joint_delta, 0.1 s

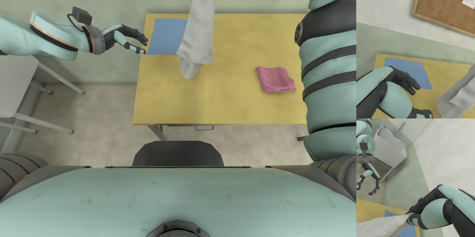R joints 89 32 -10 92 125 -137 59, 502 -66 1250, 8 11 -99, 54 83 13, 0, tips 12 38 104, 19 40 105, 3 40 106. L joints 110 85 -112 130 25 -12 159, 465 111 1042, -5 -87 -50, -99 -3 15, 40, tips 13 -13 104, 18 -66 105, 3 -66 105. Torso joints 229. Base. Head 0 63. Camera 126 1 1324, 32 0 -95, 0 -100 0

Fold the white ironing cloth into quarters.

R497493509486520495466500t506532481i495477486m502486491 L413500603520550442521500t500500500i500500500m500500500 B500500500 E500499
